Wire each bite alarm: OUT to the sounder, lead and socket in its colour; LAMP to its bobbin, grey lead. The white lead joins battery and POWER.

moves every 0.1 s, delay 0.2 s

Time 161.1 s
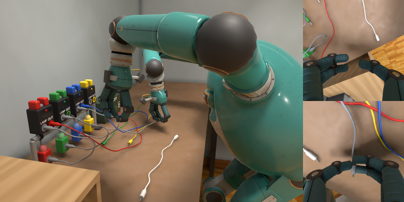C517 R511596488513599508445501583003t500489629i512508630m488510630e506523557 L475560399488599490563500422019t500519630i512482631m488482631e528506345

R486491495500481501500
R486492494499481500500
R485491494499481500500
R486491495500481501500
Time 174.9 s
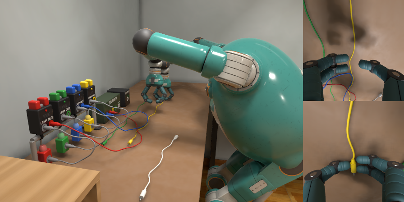C517 R521606598503599515403499524010t500486629i512513629m488513631e577524631 L504591536496599484596500473019t500519630i512482631m488482631e495512474

Rt500498500i500496501m500500499
Ri500496501m500501499
Ri500496501
Ri500496501
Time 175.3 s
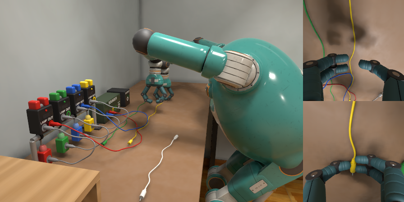C517 R521606598503599515403499524007t500486629i512510630m488511631e577524631 L504591536496599484596500473019t500519630i512482631m488482631e495512474

Ri500496501
Rt500505498i500498499m500497498
Rt500513493i500493496m500490495
Rt500520487i500487492m500484491
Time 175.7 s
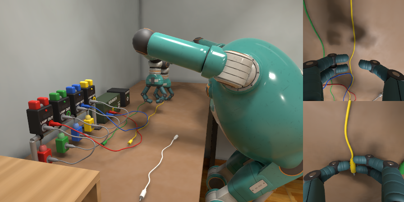C517 R521606598503599515403499524007t500485629i512507629m488512630e577524631 L504591536496599484596500473019t500519630i512482631m488482631e495512474

R501498499t500520486i500485491m500483490
R501491496t500519486 L500499500
R501483501t500518487
R504478513t500515490i500488493m500486492 L500499500501501500500
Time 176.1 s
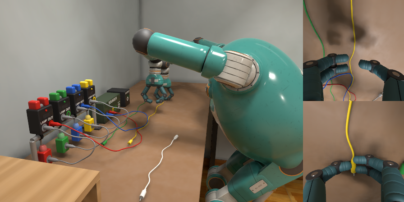C517 R522605598504599515403500524003t500489628i512507629m488510630e577524631 L504591536496599484596500473019t500519630i512482631m488482631e495512474

R508482528t500514491i500488494m500487493 L500499500
R511490541 L500499500
R513497549500501500500 L500499500
R514499552 L500498500
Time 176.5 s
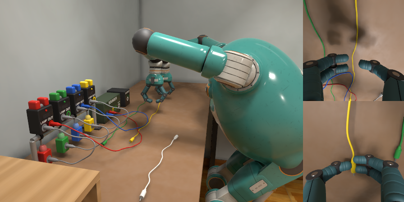C517 R524597606504599516403500524003t500488628i512507630m488510630e583521632 L504590536496599485596500472019t500519630i512482631m488482631e495511473

R514499552
R514499551 L500499500
R514499551 L500499500
R514499551500501500500 L500498500
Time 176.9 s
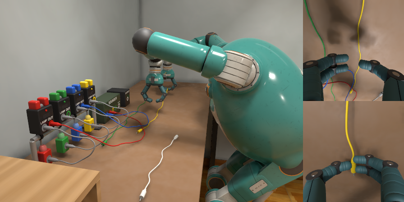C517 R530597628504599515403500525003t500488629i512507630m488510630e597517632 L504590536496599485596500472019t500519630i512482631m488482631e495511473

R514499551
R514499551 L500499500
R514499551 L500499500
R514499551501501500500 L500498500
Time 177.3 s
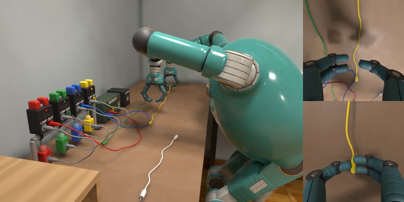C517 R536596649504599514403501526003t500488629i512507630m488510630e604515632 L504589536496599485596500472019t500519630i512482631m488482631e495511473

R513499550 L500498500
R513499548 L500498500
R511499543
R510500534 L500498500
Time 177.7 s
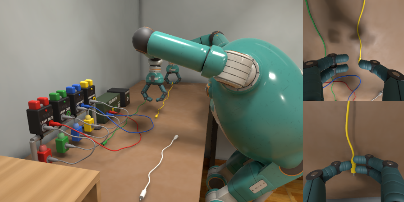C517 R543596671505599515404500527003t500488629i512507630m488510630e605515632 L504589536496599485596500472019t500519630i512482631m488482631e495510473

R506500522501500500500
R503499510
hold
hold
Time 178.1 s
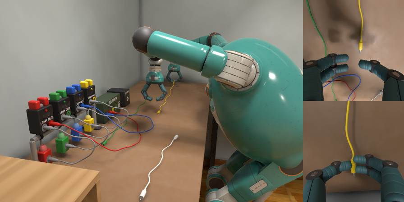C517 R546596684505599515404500527003t500488629i512507630m488510630e602517632 L504588536496599485596500472019t500519630i512482631m488482631e495510473

hold
hold
L506513503500499501500e502503506
L512525507e503509512
L514530508500498500500e503515515
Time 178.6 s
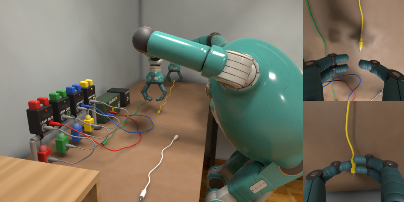C517 R546596684505599515404500527003t500488629i512507630m488510630e602517632 L504588536496599485596500472019t500519630i512482631m488482631e495510473

L512529507e503515514
L508525504
L504518503
L501514501500499500500
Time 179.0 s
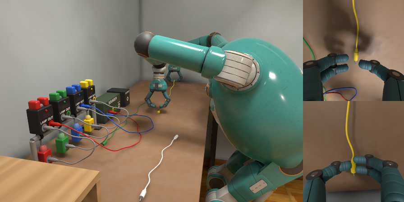C517 R546596684505599515404500527003t500488629i512507630m488510630e602517632 L509600538496599485597500474019t500519630i512482631m488482631e496515478

L500509500
L500505500500500500500
hold
hold
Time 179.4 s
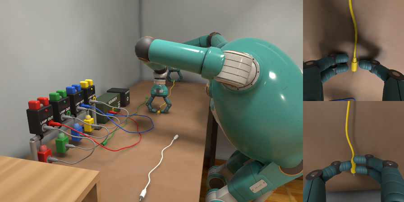C517 R546596684505599515404500527003t500488629i512507630m488510630e602516632 L510605539495599485597501475019t500519630i512483630m488482631e496519480

Lt500496500i500503502m500504500
R499501500 Li500504501m500505500
Lt500496500m500505500
Lt500496500i500504501m500505500
Lm500505500
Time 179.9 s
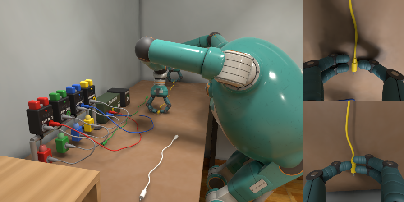C517 R546596683505599515404500527003t500488629i512507630m488510630e602516632 L510605539495599485597501475014t500516629i512485629m488485631e496519480

Lt500497501i500503502m500505500
Lt500502500i500503501m500500499
Li500504501m500499499
Lt500493496i500505498m500508496
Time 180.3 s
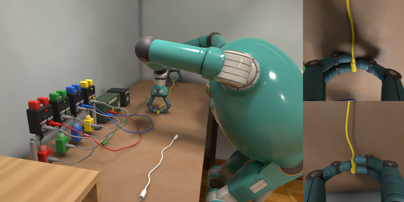C517 R546596683505599515404500527003t500488629i512507630m488510630e602517632 L510605539495599485597501475007t500513629i512489629m488489631e496519480

Lt500484490i500510494m500514492
R500500499 L501502499t500478485i500514491m500519489
R497499492500498501500 L501497500
R493499483500495501500 L501492501i500514492m500518489
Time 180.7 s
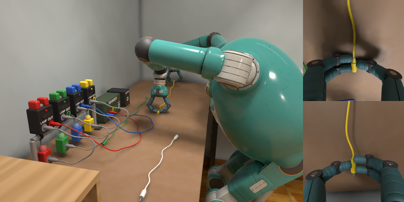C517 R546596683505599515404500527003t500488629i512507630m488510630e602517632 L510606539495599485597501475004t500512628i512491629m488491630e496519480

R488498472500492502500 L501486503t500482486m500518489
R484498462500489502500 L500482503500501500500t500484489i500511494m500516491
R481498454500487502500 L495480497500505500500t500486490m500515492
R479497450500486503500 L491480488500509500500i500511494
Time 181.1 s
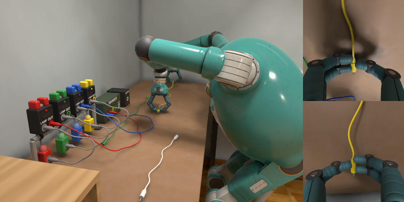C517 R543596677502599516402499520003t500488629i512507630m488510630e604515632 L510603540496599485597500475003t500511629i512491629m488490630e497518480

R478497448499485503500 L488483482500511500500t500485490
R478497449499485503500 L486486479500512500500
R478498449499485503500 L485488478500513500500e493489476
R478498449499486503500 L485488478499513500500e495487477
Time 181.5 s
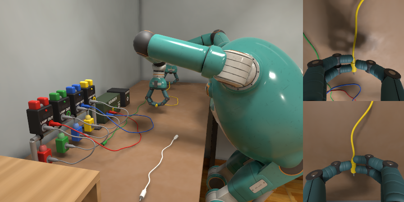C517 R534594656495599515400495500003t500488629i512507630m488510630e606513631 L507594536494599486593501464003t500511629i512491629m488491631e495513475

R478498449499486503500 L486488478499512500500
R478498449498485503500 L486488478500512500500
R478498449498485503500 L485489478500512500500
R478497449498485503500e479505501 L485489478500512500500
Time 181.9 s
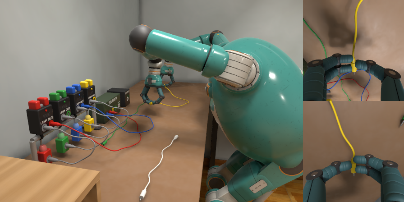C517 R524593634487598513403490479003t500488629i512507630m488510630e603514632 L500589527492599486585500448003t500511629i512491629m488491631e492508464

R478498449498485503500e474504500 L486489478500512500500
R478497449498485503500 L486489478500512501500
R479498449498485502500 L485488478499512501500
R478498449498485502500 L485489478499512500500
